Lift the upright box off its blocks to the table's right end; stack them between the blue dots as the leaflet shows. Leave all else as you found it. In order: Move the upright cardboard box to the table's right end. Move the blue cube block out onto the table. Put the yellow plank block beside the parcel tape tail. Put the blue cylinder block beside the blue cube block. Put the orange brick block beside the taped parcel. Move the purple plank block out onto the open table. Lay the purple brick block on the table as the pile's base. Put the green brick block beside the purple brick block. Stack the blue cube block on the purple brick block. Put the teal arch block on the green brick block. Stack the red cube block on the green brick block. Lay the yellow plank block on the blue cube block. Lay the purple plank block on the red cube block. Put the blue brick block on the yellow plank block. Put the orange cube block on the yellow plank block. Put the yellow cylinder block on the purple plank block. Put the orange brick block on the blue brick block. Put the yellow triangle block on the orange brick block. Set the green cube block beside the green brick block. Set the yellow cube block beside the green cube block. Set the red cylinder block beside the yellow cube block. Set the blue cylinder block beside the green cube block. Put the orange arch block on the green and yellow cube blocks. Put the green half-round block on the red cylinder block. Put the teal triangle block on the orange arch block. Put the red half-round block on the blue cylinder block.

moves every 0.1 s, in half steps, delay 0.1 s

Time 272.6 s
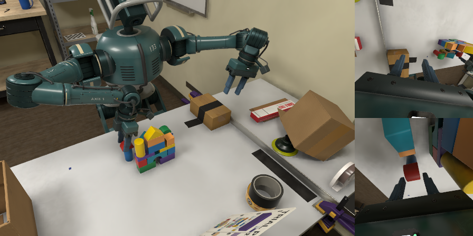C539 R446664413479597487553500415046e390589393 L550628446472595489412470465045e576604522

R501422488505518496500e470468516
R488422468507534493500e446476518
R473440445511552488500e423498520
R462456428515564486500e413516520
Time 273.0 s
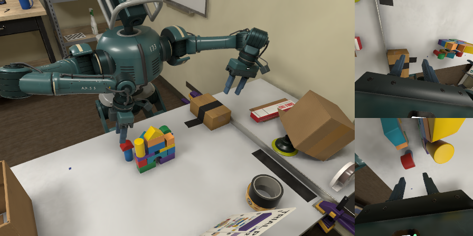C539 R444649406482598497532503405046e380586397 L551628447471595489412469465045e576604522

R460460421515568486500e419520522
R460462421515568486500e435522521
R463460421515570486500e445518520
R463460421515568486500e456514518
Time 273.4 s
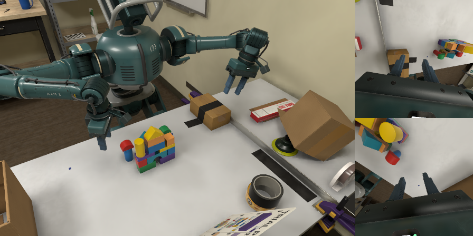C539 R436641390495599514483513402046e366590401 L550628446471595489412469465045e576604522

R464460419513568485500e467510516
R464460419512568486500
R466462423512564486500
R472466432511556488500
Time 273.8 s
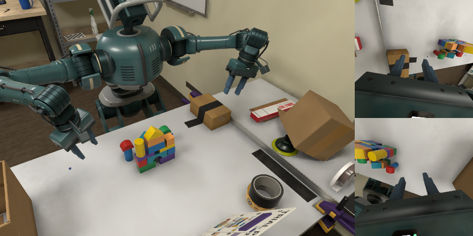C539 R429632373515597521442526423046e360592404 L550628447472595489412470465045e576604522

R479476449508542491500
R487486469505524496500
R495494487501510498500
hold
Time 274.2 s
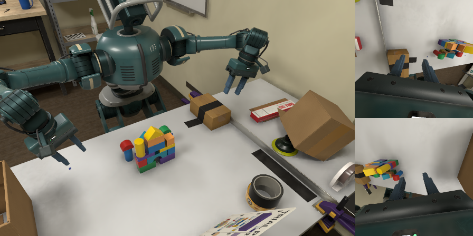C539 R425628366523595522428532438046e359592404 L550628446472595489412470465045e576604522

hold
hold
hold
hold
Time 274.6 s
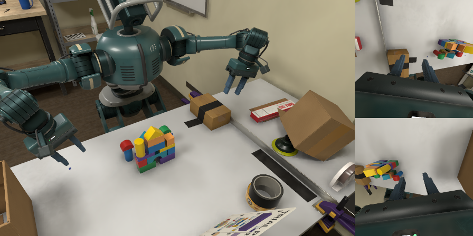C539 R425629366523595521428531438046e359592405 L550628446472595489412470465045e576604522

hold
hold
hold
hold
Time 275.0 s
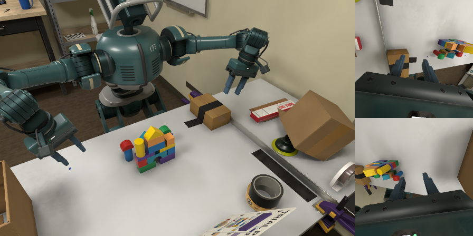C539 R425629366523595521428531438046e359592405 L550628446472595489412470465045e576604522

done
